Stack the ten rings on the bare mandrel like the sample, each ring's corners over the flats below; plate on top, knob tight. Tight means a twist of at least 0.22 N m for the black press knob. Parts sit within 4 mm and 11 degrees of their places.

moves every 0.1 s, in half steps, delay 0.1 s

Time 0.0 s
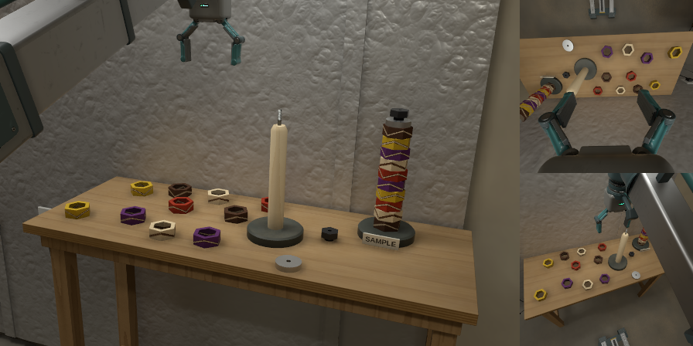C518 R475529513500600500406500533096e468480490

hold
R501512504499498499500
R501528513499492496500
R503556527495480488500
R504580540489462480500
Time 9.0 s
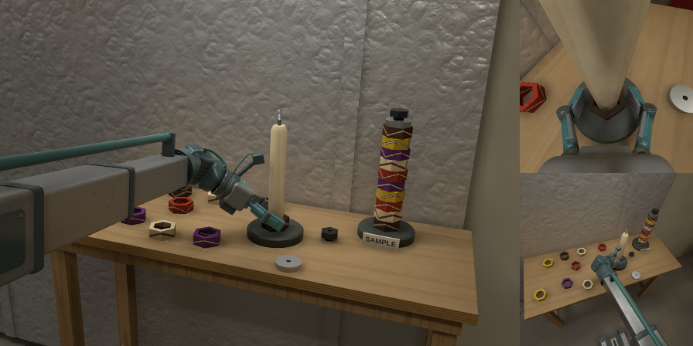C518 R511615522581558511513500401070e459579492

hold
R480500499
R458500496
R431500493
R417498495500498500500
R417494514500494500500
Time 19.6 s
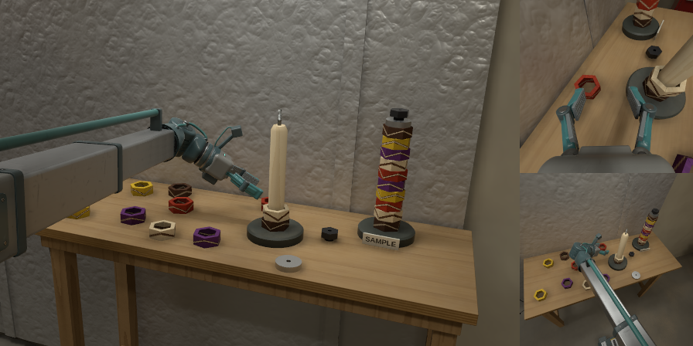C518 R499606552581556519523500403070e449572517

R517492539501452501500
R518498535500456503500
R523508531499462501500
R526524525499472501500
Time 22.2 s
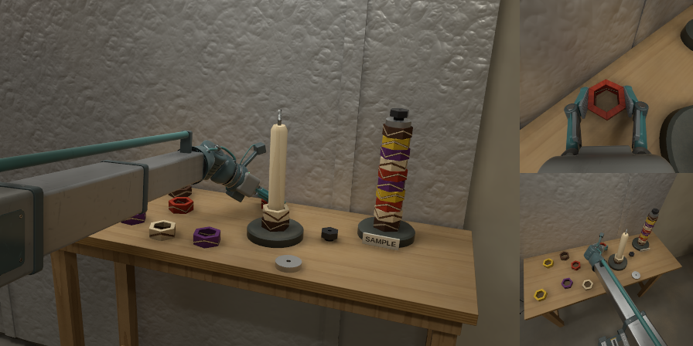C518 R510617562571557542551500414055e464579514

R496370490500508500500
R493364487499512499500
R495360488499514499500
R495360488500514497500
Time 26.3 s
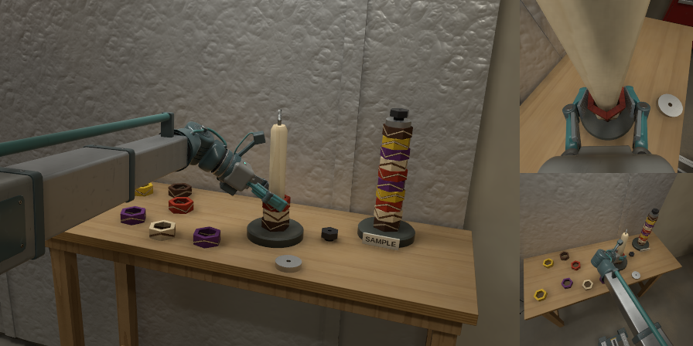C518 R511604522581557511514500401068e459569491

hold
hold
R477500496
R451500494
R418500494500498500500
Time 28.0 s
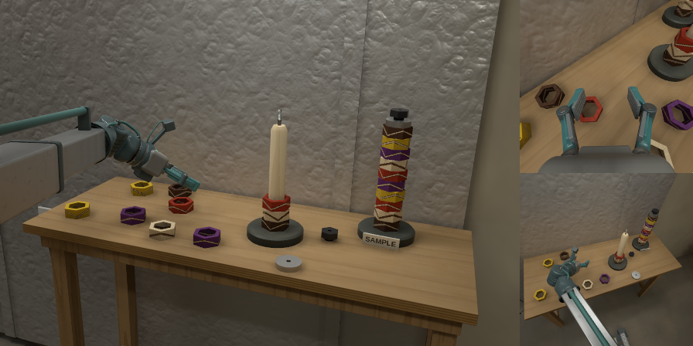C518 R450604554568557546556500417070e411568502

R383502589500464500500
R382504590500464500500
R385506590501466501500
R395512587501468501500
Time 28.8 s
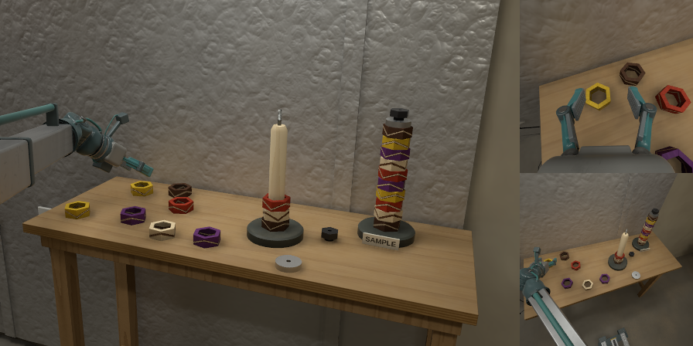C518 R418609580549558566581500441070e393573518

hold
R500506503
hold
hold
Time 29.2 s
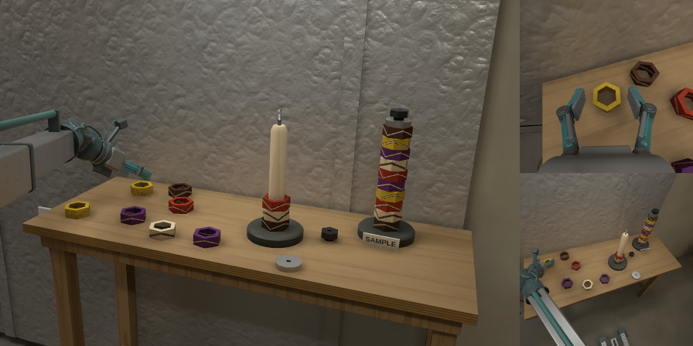C518 R418611582548557567581500442070e393575519

hold
R505514506
R509530513
R512546519500498500500
R512550519
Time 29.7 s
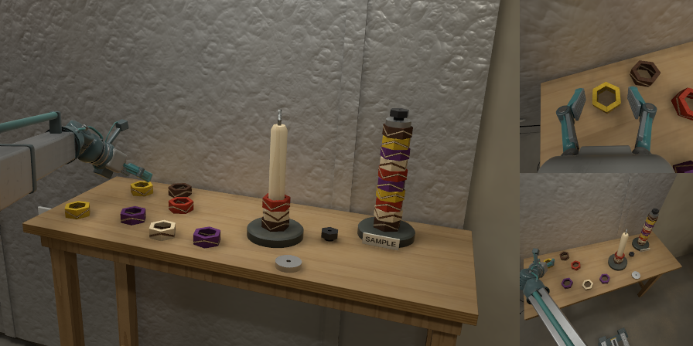C518 R419615583548558567581500442070e394578521

R509542513
R504532507500500500476
hold
R499510501
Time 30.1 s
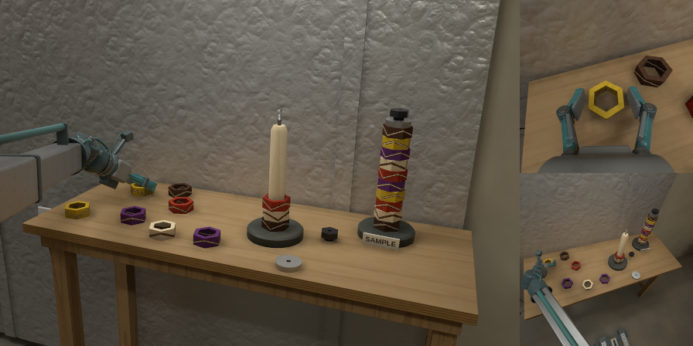C518 R420621585547557567582500442067e395584523

hold
R500502500
hold
hold
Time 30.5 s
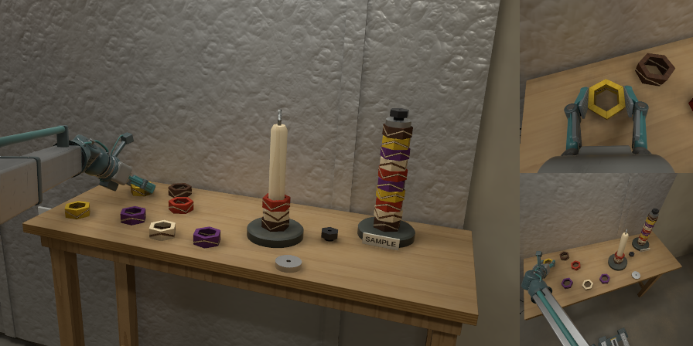C518 R420621585547557567582500442054e395584523

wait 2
R501480499
R506454497
R519418488500502500500
R535398476500504500500
R558392460500506500500
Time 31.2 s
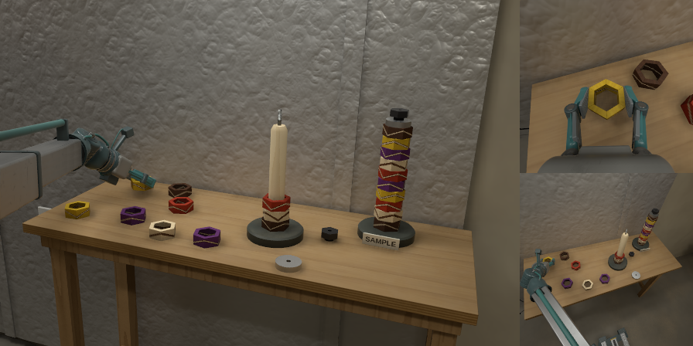C518 R422613584548558566581500442054e397575521

R574398448500508500500
R587404441500508500500
R590410438501508499500
R592410437501510499500
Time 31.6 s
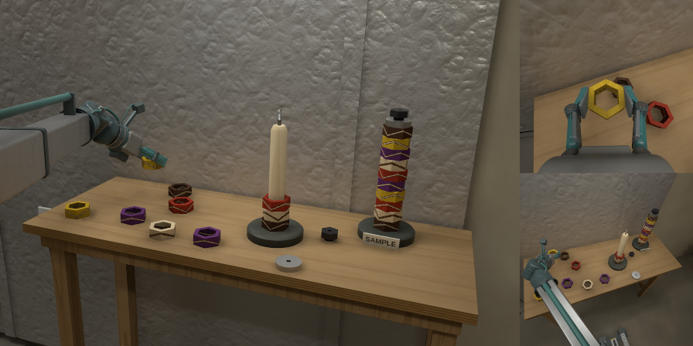C518 R436594575550558564579500438054e408559513

R593412436501510499500
R593412436500510500500
R595416434500510500500
R595416434500510500500
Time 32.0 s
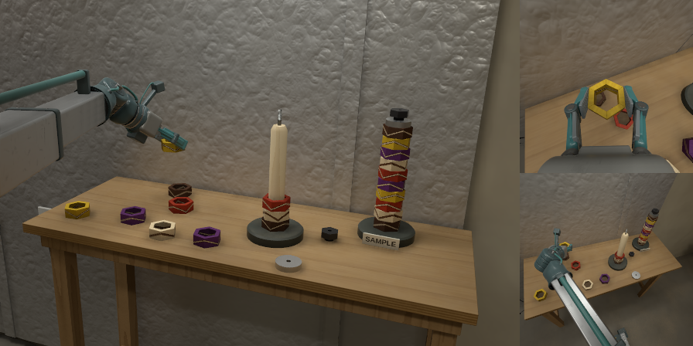C518 R450581565554557562576500434054e420546504

R596418433500510500500
R595416434500510500500
R595418431499510499500
R593416433500510497500
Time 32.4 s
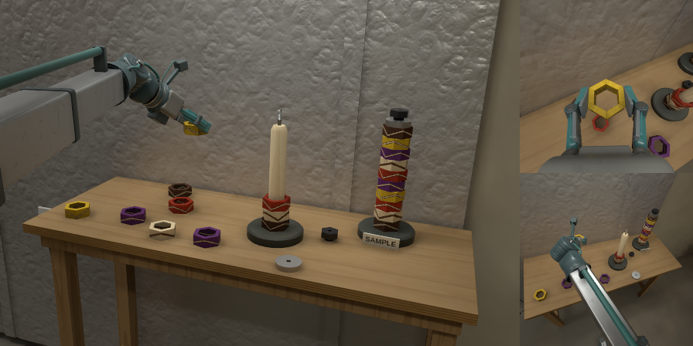C518 R466567554557557559572500430054e432534494

R593418433500510497500
R596418433501510499500
R599424430500510500500
R605438428500510500500
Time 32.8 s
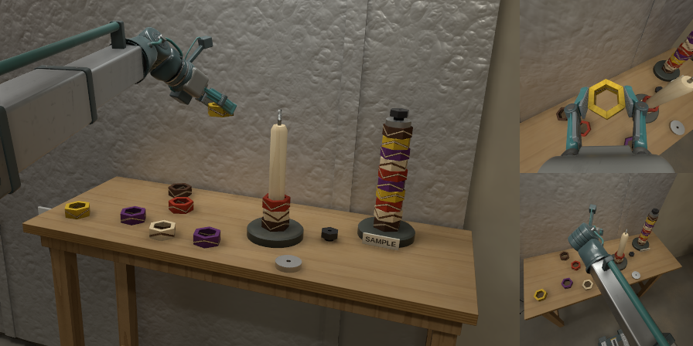C518 R482553542561557556568500426054e445522485

R608454425500510500500
R610474425500510500500
R608488428500508500500
R591498440500506500500
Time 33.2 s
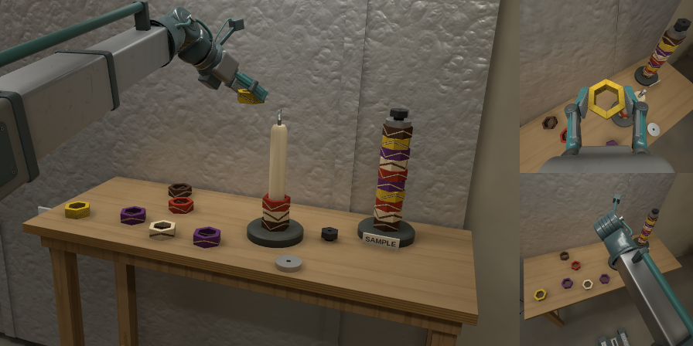C518 R500545530563557552564500423054e459517475

R570504455
R539504475
hold
hold
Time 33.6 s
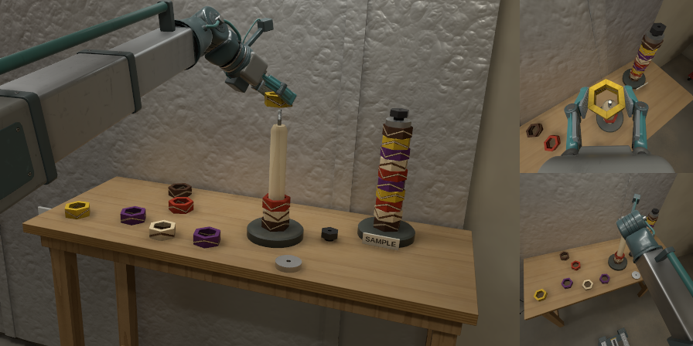C518 R511546522564557551562500422054e467517470

hold
R499520499
R500540497
R500562497
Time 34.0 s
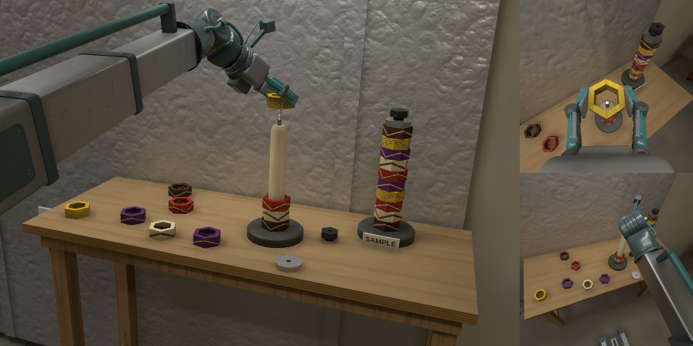C518 R511548522564557551562500422054e466520470

R499574499
R499586499
R500596500
R500612500
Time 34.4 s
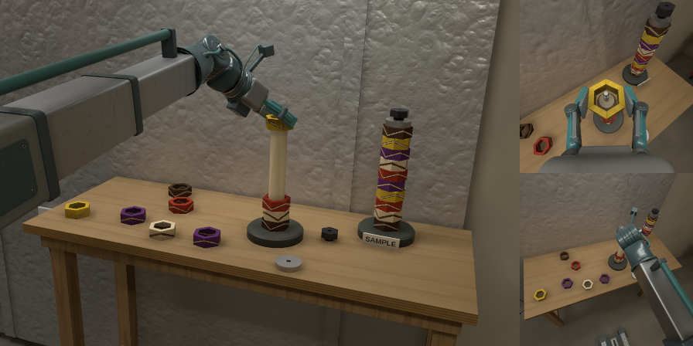C518 R511562522565557551562500422054e466532469

R500622500
R500630500
R500628500
R500616500
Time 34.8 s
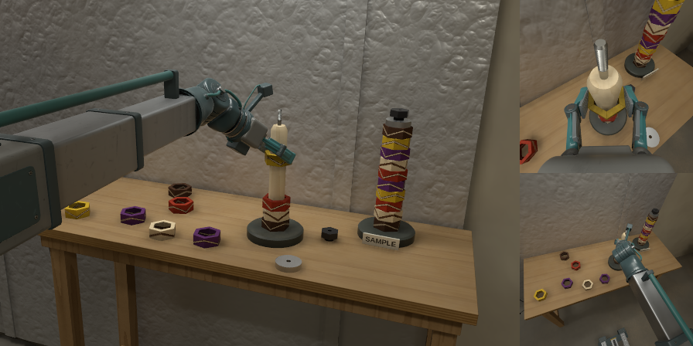C518 R511583522565557551562500422054e466550469

R499596499
R499568499
R499544499
R500522500
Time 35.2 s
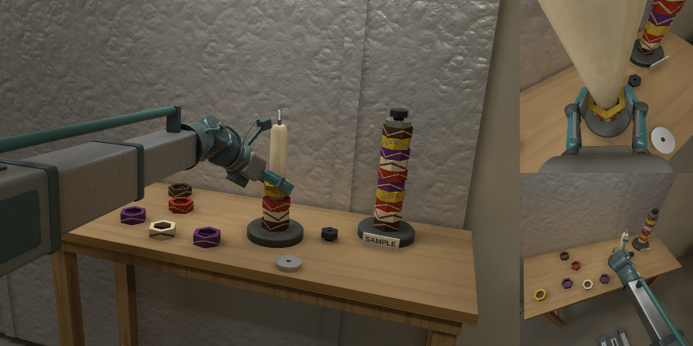C518 R511596522565557551562500422054e466562469

R500510500499500501515
hold
hold
hold
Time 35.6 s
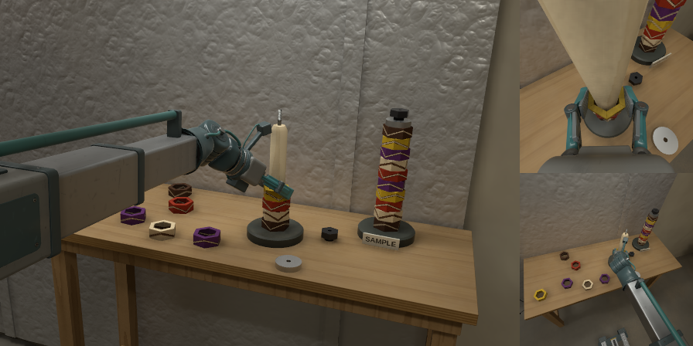C518 R511598522564558551562500422062e466563470

hold
hold
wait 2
R482500487
R463500472
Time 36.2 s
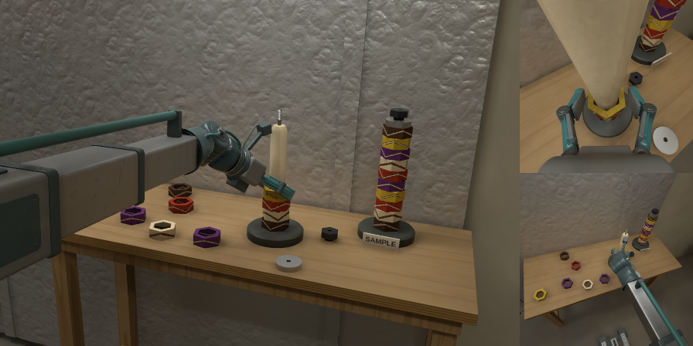C518 R510598521564558551562500422070e466563469

R439500458500502500500
R424500453500506500500
R403502472500516500500
R390506496500528500500
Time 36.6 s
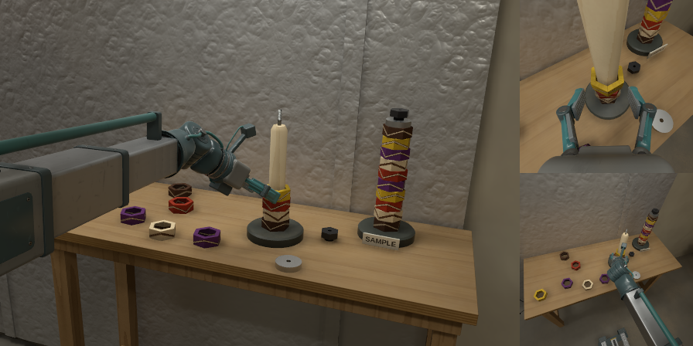C518 R499598515566558549559500420070e455563463

R379508522500538500500
R377510535500546500500
R375508542500548500500
R377508543500550500500
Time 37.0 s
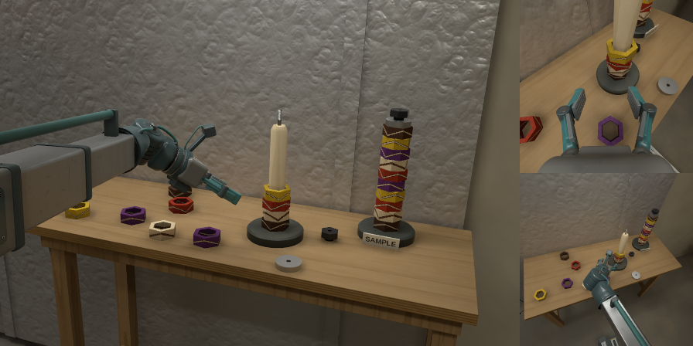C518 R478599519575558532539500408070e432564476

R375508545500548500500
R375508545500548500500
R377508546500548500500
R378510545499550501500
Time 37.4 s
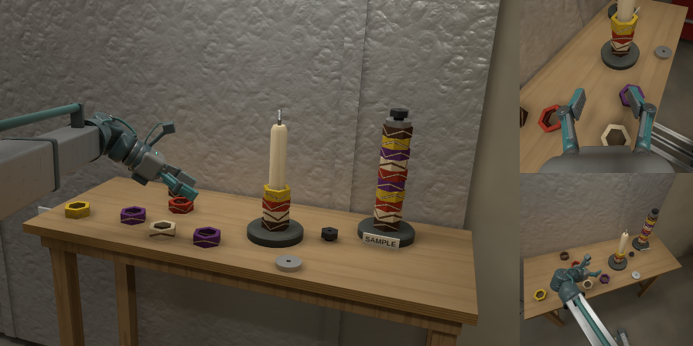C518 R457600527581557510512500401070e411565496

R379512546499550501500
R378514545499548501500
R378514545500548500500
R384516542500548500500
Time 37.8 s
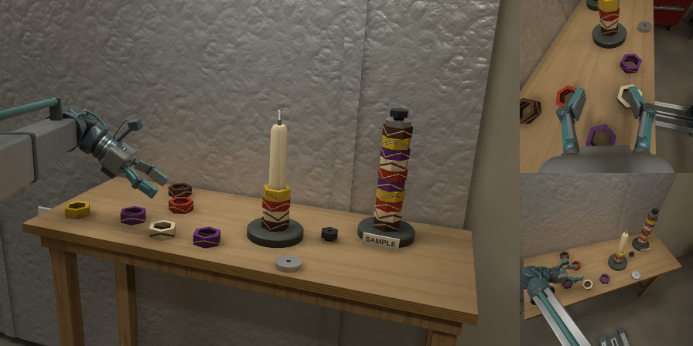C518 R437603534580558486483500401070e393567517

R400520536499544499500
R420528528499536499500
R453536517500526500500
R479540506500516500500
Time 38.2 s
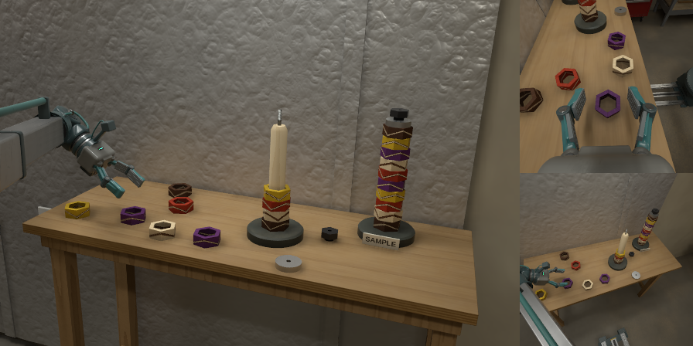C518 R422607540576557468461500408070e382572533

R496530501
hold
hold
hold
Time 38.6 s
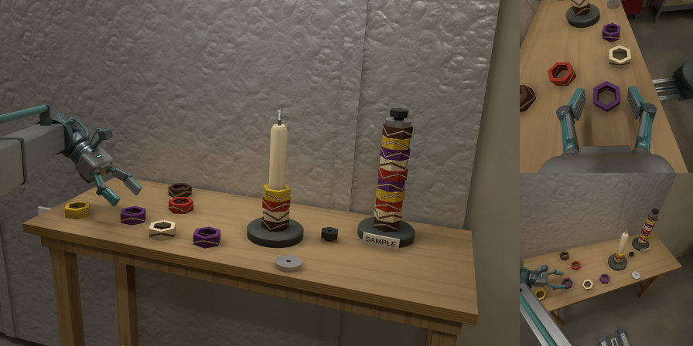C518 R421611540575557466458500409070e382575535

R510516496
R517530492
R525546488
R523550490
R517544492
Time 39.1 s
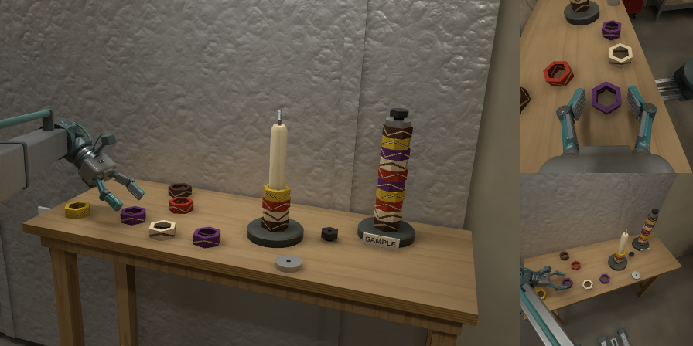C518 R424616538575557466458500409070e385581533

R510532496500502500476
R504518499
R503510500
hold
